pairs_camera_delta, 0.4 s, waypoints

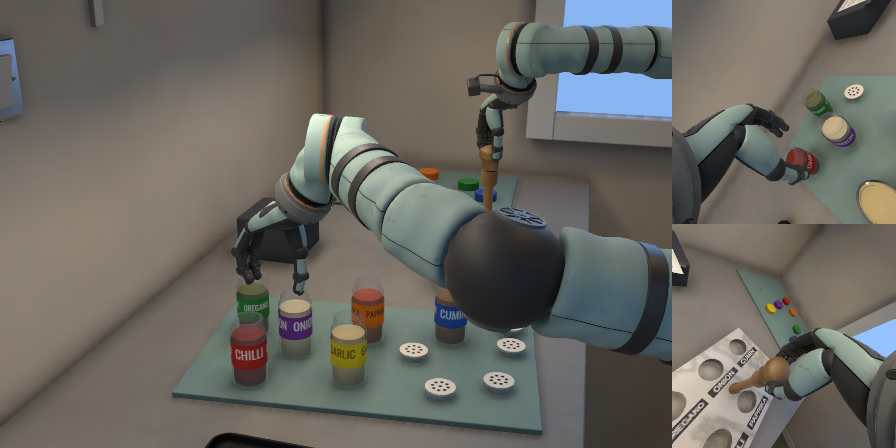R 254 -119 1288, 0 94 34, -11 -34 94, 30, tips 12 18 104, 20 61 105, 5 61 105. L -74 67 955, 1 94 35, 84 18 -51, 55, tips 12 -5 104, 20 -73 106, 5 -73 105. Base. Camera 530, -1 -94 -35

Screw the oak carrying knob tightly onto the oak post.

R: position x=-1 y=+0 z=-1 rotation rx=+0.7 ry=+32.2 rz=+11.3 grip=-15 thumb thumb_x=+3 thumb_y=+16 thumb_z=-4 index index_x=-1 index_y=-8 index_z=-2 middle middle_x=+0 middle_y=-9 middle_z=-3 | L: position x=-1 y=+1 z=+0 grip=-1 thumb thumb_x=+0 thumb_y=+0 thumb_z=+0 index index_x=+0 index_y=+1 index_z=+0 middle middle_x=+0 middle_y=+0 middle_z=+0 | base forward=+0 left=+0 turn_left=+0.0
